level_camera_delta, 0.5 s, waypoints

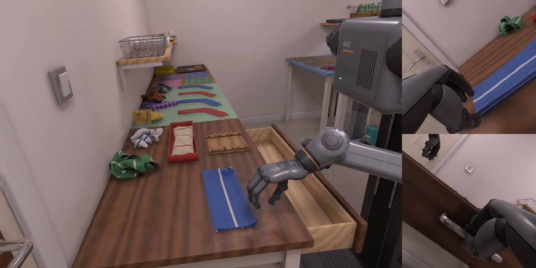R 420 610 932, -71 70 -10, -69 -72 -9, 0, tips 17 38 123, 24 51 124, 6 50 122, -13 50 121. L 132 454 566, -30 95 -3, 95 31 7, 33, tips 17 -22 124, 26 -72 124, 6 -71 124, -15 -72 121. Base. Camera 1325, -3 41 91, 100 8 0

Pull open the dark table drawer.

R515494502500494483500t504526488i499483492m500497498r500495498 L501499500500500500501t500501500i500500500m500500500r500500500 B500500500
